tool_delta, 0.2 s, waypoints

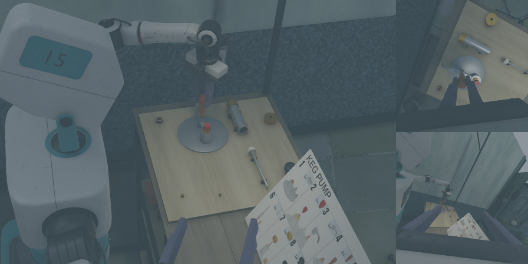R 87 889 657, 26 13 96, 93 -31 -21, 128. L 86 1226 1394, -1 100 0, 76 1 -65, 25. Base. Camera 2212, 4 70 71, 100 -6 0

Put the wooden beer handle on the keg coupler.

R500500500 L500500501500500557475 B500500500
